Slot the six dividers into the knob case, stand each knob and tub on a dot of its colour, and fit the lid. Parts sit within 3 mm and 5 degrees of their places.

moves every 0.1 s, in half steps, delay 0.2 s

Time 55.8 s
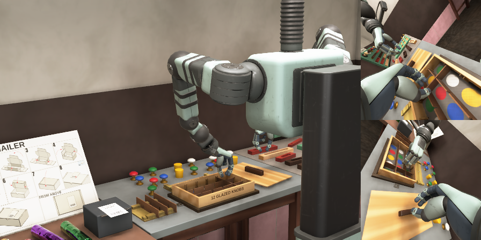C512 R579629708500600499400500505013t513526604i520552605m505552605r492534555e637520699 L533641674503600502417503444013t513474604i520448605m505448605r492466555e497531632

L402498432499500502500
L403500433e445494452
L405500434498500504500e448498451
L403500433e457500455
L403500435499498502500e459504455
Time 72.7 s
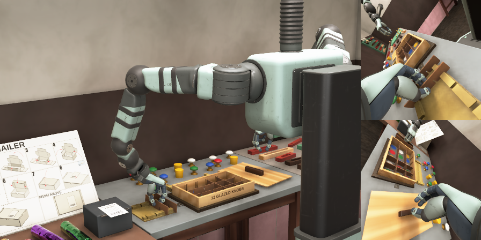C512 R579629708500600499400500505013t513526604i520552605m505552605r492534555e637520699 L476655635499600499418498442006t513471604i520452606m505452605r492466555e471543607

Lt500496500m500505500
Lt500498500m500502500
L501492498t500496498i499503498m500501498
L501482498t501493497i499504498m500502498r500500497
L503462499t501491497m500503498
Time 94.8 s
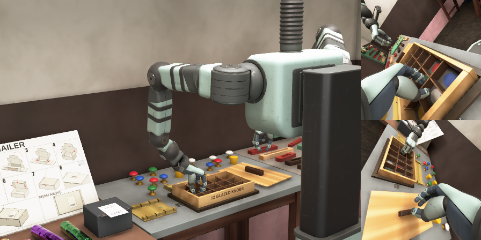C512 R579629708500600499400500505013t513526604i520552605m505552605r492534555e637520699 L510652657504600501415504447014t512474605i519447606m506447606r491465554e486541625

L499458497
L499466497
L501480498
hold
hold
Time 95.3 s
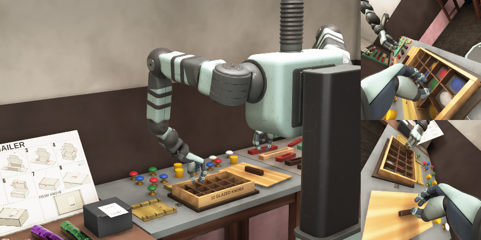C512 R579629708500600499400500505013t513526604i520552605m505552605r492534555e637520699 L511643657504600501415504447013t512474605i520448605m505447606r492466555e486531624

L499500497
B501500500
B507500500
B518501500
B530502500
B538502500
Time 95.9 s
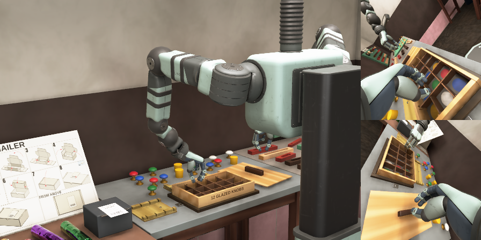C512 R578628710500600499400500505013t513526604i520552605m505552605r492534555e635520702 L509642659504600501415504447013t512474605i520448605m505447606r492466555e484531627

B541502500
B538502500
B530502500
B518501500
hold
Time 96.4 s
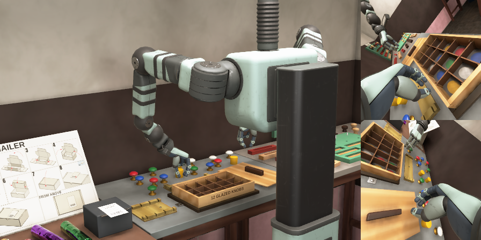C512 R563629729501600498400501505013t513526604i520552605m505552605r492534555e622520717 L494643677505600500415504447013t512474605i520448605m505447606r492466555e471531642

hold
hold
hold
hold
hold
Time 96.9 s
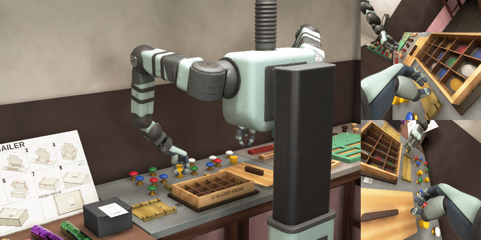C512 R564629727500600499400500505013t513526604i520552605m505552605r492534555e622520718 L496642676504600501415504447013t512474605i520448605m505447606r492466555e470531643

hold
hold
hold
Lt500502500i500497501m500502499
Lt500511502i499486503m499509491
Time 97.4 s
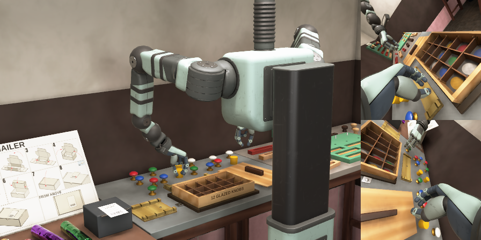C512 R563629728500600499400500505013t513526604i520552605m505552605r492534555e622520718 L495643677504600501415504447013t512474605i520448605m505447606r492466555e470531644

R498500499 Lt500524502i498474502m499516477
Lt500531499i495469498m500514465
Lt500527497i495476496m501506471
Li495487496m501500480
Lm501500491
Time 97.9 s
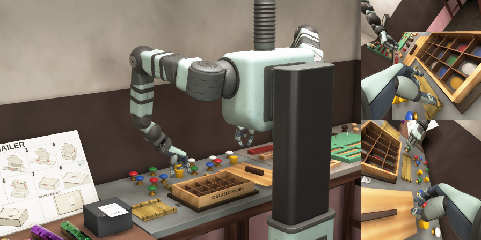C512 R563629728500600499400500505013t513526604i520552605m505552605r492534555e621520719 L495643677504600501415504447054t512506605i515414605m505464569r492466555e470531644

Lm500500495
Lt500499501i499500500
L489500515500490500500t500495501i499504501
L476500537499478502500t500491501i499507501
L465500556497458501500t500489501i500510501
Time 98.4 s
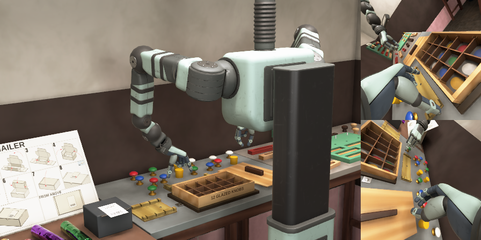C512 R563629728500600499400500505013t513526604i520552605m505552605r492534555e621520719 L493643680504600501418504443057t512508604i512413604m505463562r492466555e470532643

L455498572496438503500t500490501i500510501
L452500579498430504500i500511500
L452504579498430504500i500511500
L460512567498442504500t500498498i500504500
L471518548499462502500t500495499i500504500
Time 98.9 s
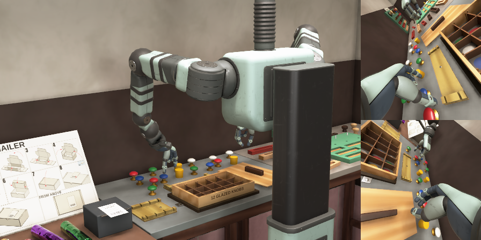C512 R563629728500600499400500505013t513526604i520552605m505552605r492534555e621520719 L481644700501600499463499407037t512496605i512430605m505463562r492466555e470534644

L484516525500480500500t500501500i500504500
Lt500503500i501500500
Lt500499500i500501500
Lt500498499i500499500
hold
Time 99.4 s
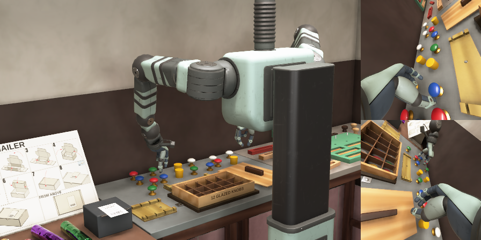C512 R563629728500600499400500505013t513526604i520552605m505552605r492534555e621520718 L478647705501600499475499403035t512496605i513431605m505463562r492466555e472539646

Lt500496500
Lt500493500i500507500
Lt500499500i500501500
Lt500499500i500499500
hold
hold
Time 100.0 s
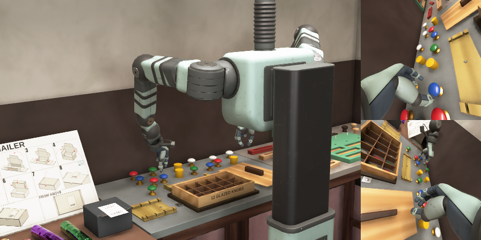C512 R563629728500600499400500505013t513526604i520552605m505552605r492534555e621520718 L478647705500600499475499403028t512490604i513435605m505463562r492466555e472539646

hold
L500514496
L498530495
L498536495
L500532496500498500500
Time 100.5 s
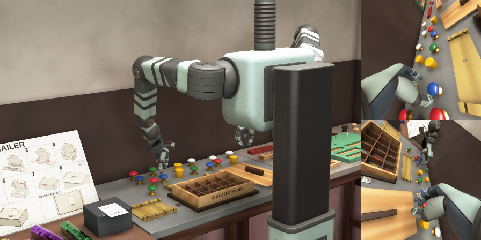C512 R563629728500600499400500505013t513526604i520552605m505552605r492534555e621520718 L478650705500600499475499403029t512490604i513432605m505463562r492466555e472542646

L500520496
hold
hold
hold
Lt500497500i500503500
Lt500495500i500505500
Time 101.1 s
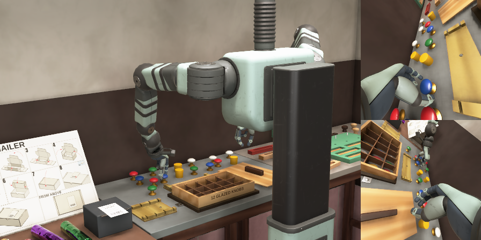C512 R563629728500600499400500505013t513526604i520552605m505552605r492534555e621520718 L478655704500600498476499403029t512490604i513432605m505463562r492466555e472546646

Li500505500
Lt500495500i500505500
Lt500496500i500505500
Lt500496500i500505500
Lt500496500i500503500
Li500504499
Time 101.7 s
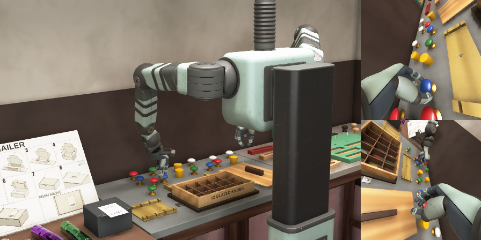C512 R563629728500600499400500505013t513526604i520552605m505552605r492534555e621520718 L477655704500600498476498403019t512483605i513439606m505463562r492466555e472546646

Lt501495499i501505499m500500497r500500498
Lt501494499i501507499
L499486497r500500498
L499460497t500494499m500500497r500500498
L507438486499500502500r500500498
L519428465
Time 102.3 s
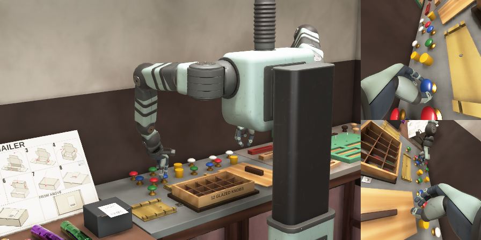C512 R563629728500600499400500505013t513526604i520552605m505552605r492534555e621520718 L477653704500600498476498403018t513483605i513440606m505463559r492466553e472542646

L532438442m500500499r500499498e490428480
L546464420500498500500e487448476
L554486408
L555498406500496500500
L553500406
